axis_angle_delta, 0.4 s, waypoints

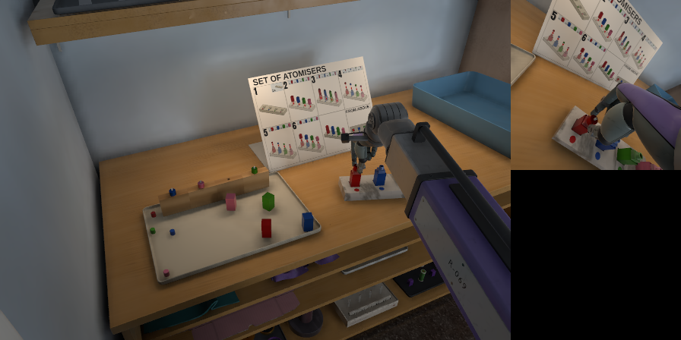R 616 -404 892, 0 0 -100, 76 -64 0, 0, tips 10 34 123, 19 62 122, 5 38 89, -9 33 81, -18 34 72. Base. Camera 170 331 1466, 63 -52 -57, -66 -75 -5

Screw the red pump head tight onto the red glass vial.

position: 0.0 0.0 0.0; gripper: 0.5; thumb: 0.5 -0.4 -0.1; index: -0.4 0.5 0.0; middle: 0.0 0.0 0.0; ring: 0.0 0.0 0.0; little: 0.0 0.0 0.0
base: 0.0 0.0 0.0
